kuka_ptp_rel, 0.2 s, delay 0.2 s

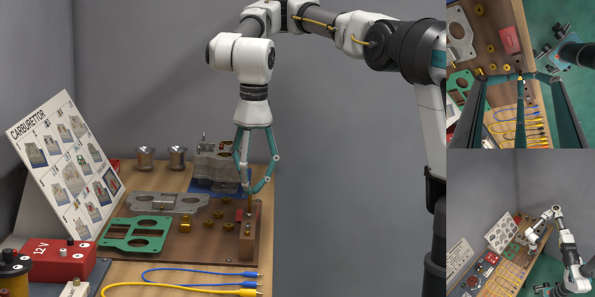R joints 7 97 -14 133 -91 80 121, 293 -334 105, 0 0 -100, -18 98 0, 6, tips 0 -11 199, 8 4 199, -8 4 199. Torso joints 391. Base. Camera 1109 966 644, -48 -83 -28, -87 49 2

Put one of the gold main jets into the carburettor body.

PTP_REL {A1 8.39, A2 9.13, A3 -12.95, A4 -1.24, A5 5.14, A6 -6.28, A7 -10.94}
GRIP(0.0)
